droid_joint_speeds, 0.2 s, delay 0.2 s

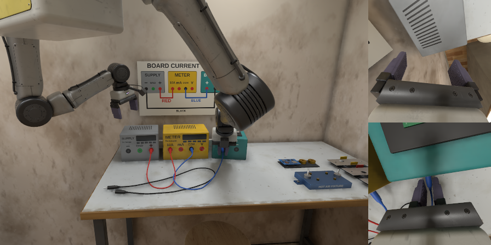R joints 24 29 -49 77 36 -55 7, 519 -209 57, 31 17 -93, 47 -88 0, 17. L joints -6 8 -16 125 1 -108 -66, 352 187 204, 18 4 -98, -98 -10 -18, 94. Torso joints 568. Base. Camera -263 -552 402, 79 55 -26, 57 -82 0

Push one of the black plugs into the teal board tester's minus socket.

[-0.19, 0.22, -0.25, 0.60, 0.03, -0.05, -0.29, 0.70, 0.00, 0.00, 0.00, -0.01, 0.00, 0.01, 0.00, 0.00, 0.002, 0.000, 0.000, 0.00]
